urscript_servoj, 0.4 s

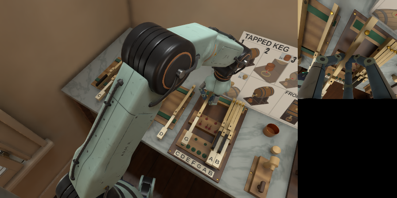R joints 39 29 88 9 58 68, 401 -331 94, -2 5 -100, -38 -92 -4, 6, tips 0 -15 145, 5 7 143, -5 7 143. Torso joints 208. Base. Camera -52 -169 743, 54 12 -84, 17 -98 -2
servoj([0.6884, 0.5140, 1.5311, 0.1629, 1.0160, 1.1917])
rq_move(244)
set_thumb([0.000, -0.015, 0.145])
set_index([0.005, 0.007, 0.143])
set_middle([-0.005, 0.007, 0.143])
set_torso([0.208])
set_base([0.000, 0.000, 0.0000])

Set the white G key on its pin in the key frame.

servoj([0.8211, 0.6030, 1.4176, 0.1660, 1.0567, 1.0628])
rq_move(233)
set_thumb([0.000, 0.008, 0.132])
set_index([-0.015, -0.009, 0.125])
set_middle([0.015, -0.008, 0.125])
set_base([0.000, 0.000, 0.0001])
